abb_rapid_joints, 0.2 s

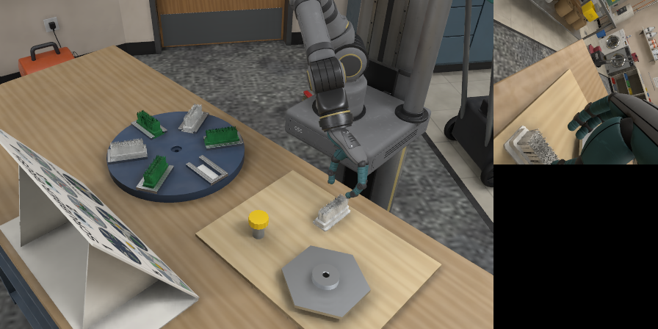R joints 44 30 86 116 -18 26 -49, 409 268 89, 30 -1 -95, 4 100 0, 38, tips 13 14 105, 18 64 106, 3 64 106. Torso joints 490. Base. Camera 1036 654 726, -53 -56 -63, -73 69 0
MoveAbsJ [44.5,30.5,85.5,116.1,-18.5,26.2,-49.4], vmax, fine, tool0;
g_MoveTo 38.2;
Set_thumb [12.7,13.6,104.7];
Set_index [18.2,64.4,105.7];
Set_middle [2.9,64.4,105.5];
Set_torso [489.9];
Set_base [0.0,0.0,0.0];

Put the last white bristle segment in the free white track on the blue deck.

MoveAbsJ [38.5,34.0,77.8,115.6,-21.6,22.8,-51.2], vmax, fine, tool0;
g_MoveTo 38.6;
Set_thumb [12.7,13.7,104.7];
Set_index [18.1,65.3,105.7];
